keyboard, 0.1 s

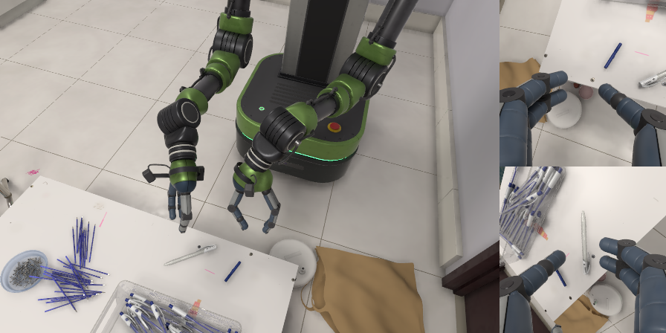R -140 674 361, -11 86 -50, -38 43 82, 38, tips 0 -28 145, 12 27 146, -12 27 146. L 37 678 354, 9 81 -58, -97 20 13, 35, tips 0 27 145, 12 -25 147, -12 -25 146. Camera 1054, 3 79 61, 100 -3 0

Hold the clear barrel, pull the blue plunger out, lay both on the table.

R> a1 r2 w3 z7 L> d2 r2 w3 z4
